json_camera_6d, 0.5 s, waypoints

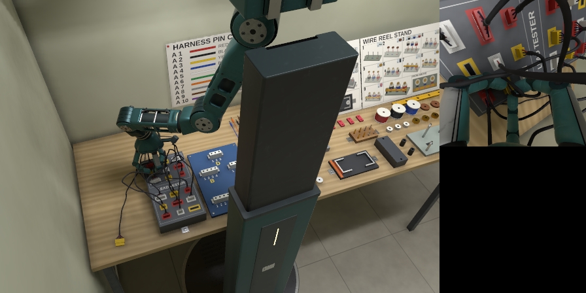R -232 92 1368, 10 90 42, -47 41 -78, 17, tips 0 -19 137, 9 5 134, -18 10 139. Base. Camera 1924, 2 -67 -75
{"arm": {"position": [-0.232, 0.092, 1.368], "rotation": [0.875, 0.126, -0.467, -0.474, 0.415, -0.777], "gripper": 0.017, "thumb": [0.000, -0.019, 0.137], "index": [0.009, 0.005, 0.134], "middle": [-0.018, 0.010, 0.139]}, "base": [0.000, 0.000, 0.000]}

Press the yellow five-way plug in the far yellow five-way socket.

{"arm": {"position": [-0.234, 0.095, 1.369], "rotation": [0.870, 0.229, -0.437, -0.488, 0.538, -0.688], "gripper": 0.001, "thumb": [0.000, -0.013, 0.134], "index": [0.008, 0.005, 0.133], "middle": [-0.008, 0.005, 0.133]}, "base": [0.000, 0.000, 0.000]}
